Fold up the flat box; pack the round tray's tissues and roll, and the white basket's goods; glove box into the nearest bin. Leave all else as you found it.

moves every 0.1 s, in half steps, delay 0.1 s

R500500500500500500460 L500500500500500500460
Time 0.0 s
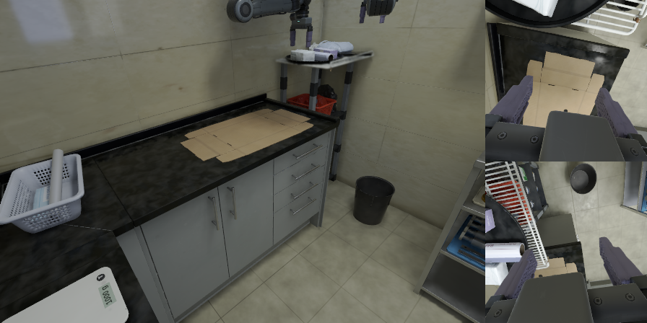C531 R664526621500600500563500422094e634502541 L575548621500600500563500422094e498502574

R501508488502504499460 L514498491502502499460
R504522468508510494460 L536496478505504495460
R507538444513516491500 L562494464508506492500
R509546430517522490460 L581492454509508488460
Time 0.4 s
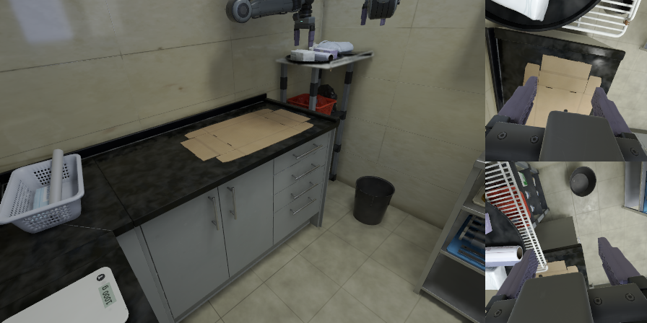C531 R664529616503600504559501419083e634505536 L581548617502600503562501421075e497502578

R510550422521526489460 L591490448512510486460
R511554418522526487460 L596488445512510486460
R512554416520526486460 L596488443512510486461
R512554415519526488460 L598488441512510486500
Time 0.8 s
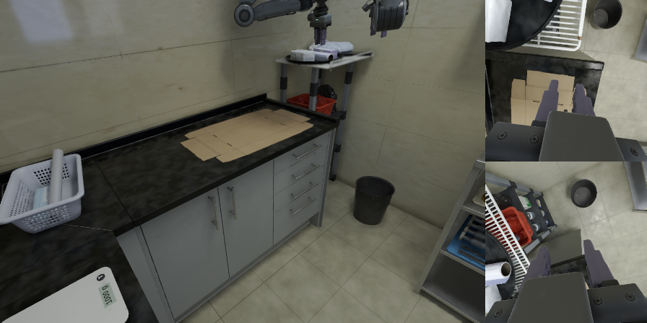C531 R667541599515597518543510410043e630514511 L600546606512599512556503417017e503507601

R512554415521526489464 L596488443512510486500
R512554415522526487500 L596488443510510486500
R512552416520526486500 L586488449509508488500
R511550418520526486500 L572490458507506489500
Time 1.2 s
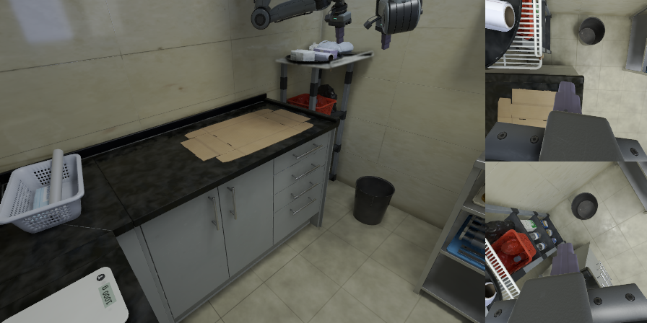C531 R669551582527592528528520406000e625513482 L618544595521596519551506414000e525511617

R510546426517522488500 L545494474504506493500
R507538438514518491500 L517496488
R504524460510512494500 L502498499500500500500
R502510484
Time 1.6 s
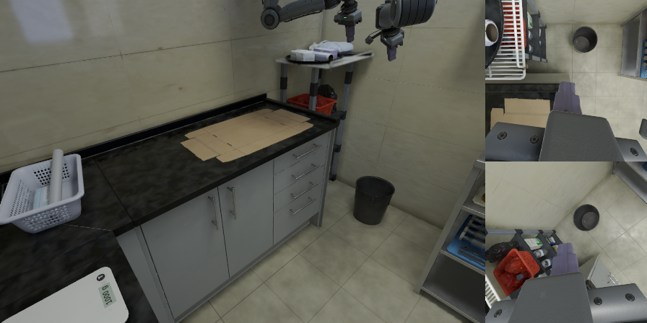C531 R671562564541585534513531406000e621507463 L629542589527594522548507413000e537512619

hold
hold
hold
B498501503
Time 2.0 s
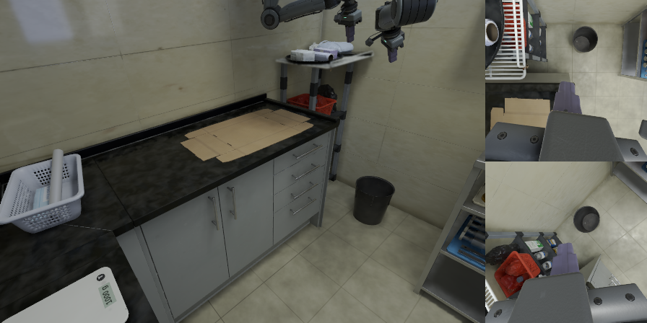C531 R671562564542584534512532406000e620506461 L629542589527594522548507413000e537512619

B494505513
B487509525
B481513537
B475517548
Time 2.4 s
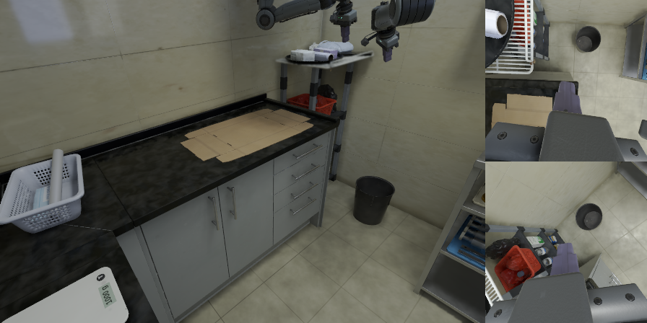C531 R665562569540584536517532407000e620506462 L622542592526594524553507415000e531512618

B470520557
B466523565
B463524570
B462525574
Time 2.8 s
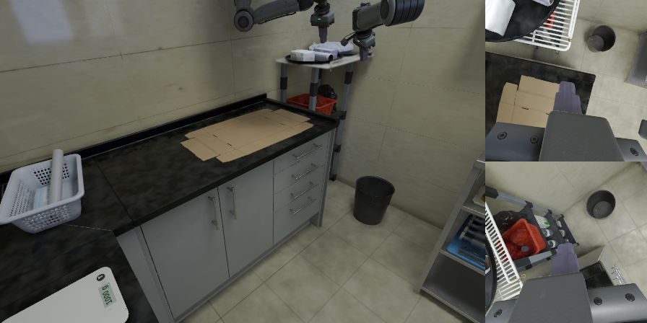C531 R646562581534584542532532411000e617506470 L599542598522594527566507425000e503512608

R500500498 B461525575
B461525574
B462524571
B465522566
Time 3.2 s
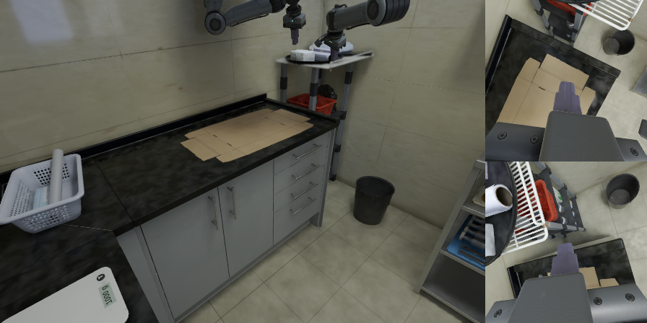C531 R610562595522584549553532422000e612506480 L560542599514594532583507444000e469512587

B470520559
B475517550
B480514540
B485510528
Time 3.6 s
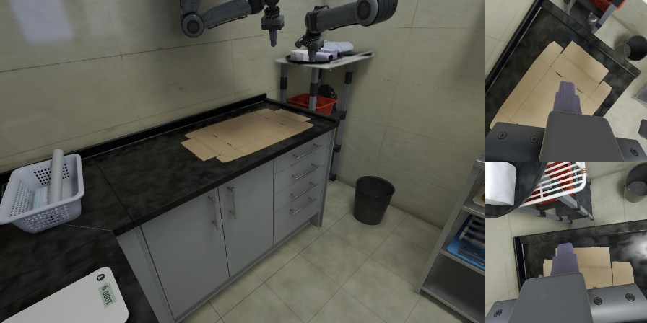C531 R584562600513584552566532432000e606506486 L535542594508594534591507459000e446512566

B492506516
B497503508
B496507515
B491515531
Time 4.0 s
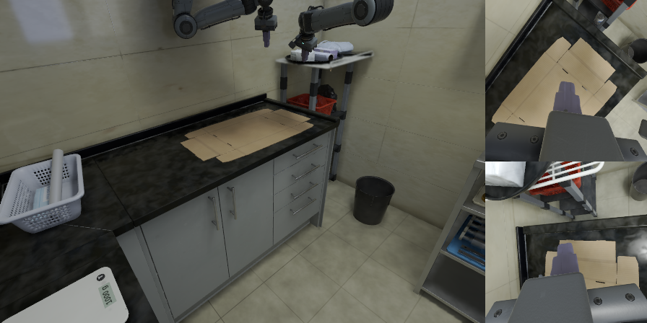C531 R578562600511584553569532435000e604506488 L529542593507594534593507463000e439512558

B488521544
B488520544
B491514531
B496506513
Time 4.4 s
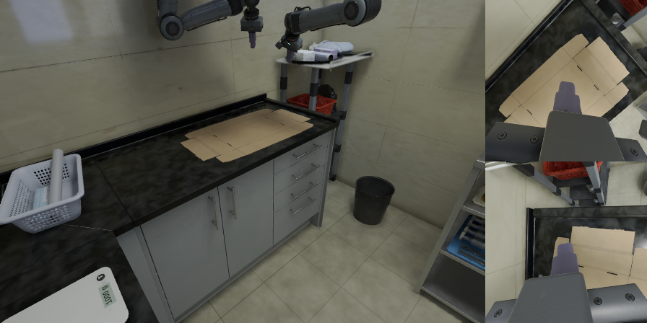C531 R557562604504584554577532444000e598506495 L510542590502594535597507475000e427512546

hold
hold
hold
hold
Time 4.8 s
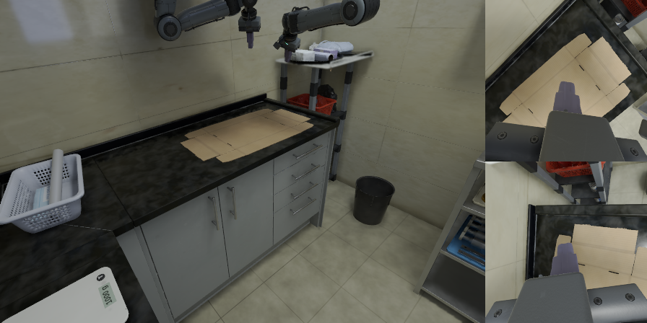C531 R556562604503584554577532445000e597506497 L509542590502594535597507476000e424512543

hold
R500502500 L500502500
R500512500e500512500 L500512500e500512500
R500528500e500528500 L500528500e500528500
R500540500e500540500 L500540500e500538500
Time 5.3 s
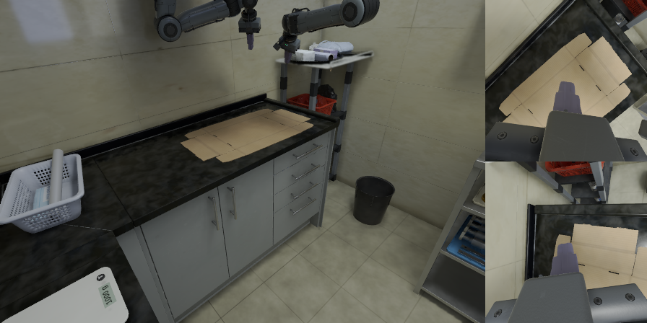C531 R556564604503584554577532445000e597507496 L509544590502594535597507476000e424513544

R500546500e498542500 L500546500e498540501
R500546500e498542500 L500546500e498540501
R500538500e502540500 L500538500e500542498
R500522500e504530501 L500522500e503534497
